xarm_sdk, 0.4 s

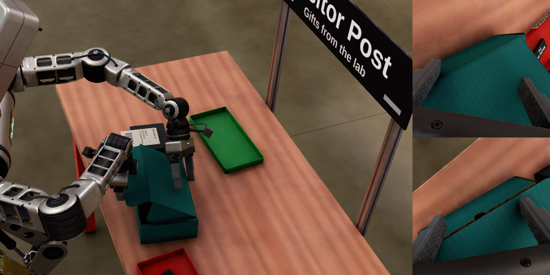R 390 -93 944, 5 33 -94, 16 93 34, 90. L 569 -79 907, 6 -61 -79, -47 -71 52, 96. Base. Camera 338 -1312 2239, 17 72 -68, 98 -17 6
right.set_servo_cartesian([390.2, -92.9, 944.1, 160.3, -0.5, 170.5])
right.set_gripper_position(699)
left.set_servo_cartesian([569.3, -78.8, 907.2, 146.7, -19.4, -21.0])
left.set_gripper_position(743)
base.move(0.0, 0.0, 0.0)

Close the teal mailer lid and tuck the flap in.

right.set_servo_cartesian([395.3, -92.6, 934.9, 161.3, 0.0, 171.4])
right.set_gripper_position(694)
left.set_servo_cartesian([564.0, -81.9, 901.0, 145.8, -17.9, -20.9])
left.set_gripper_position(734)
